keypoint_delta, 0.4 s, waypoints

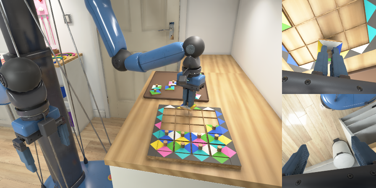R -266 346 373, 0 100 0, 49 0 87, 94. L 174 365 646, -1 100 2, -73 -2 68, 12. Base. Camera 430, -2 44 90, 100 5 0

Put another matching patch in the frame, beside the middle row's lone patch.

R500500500 L510504415499500483502499509 B500500500
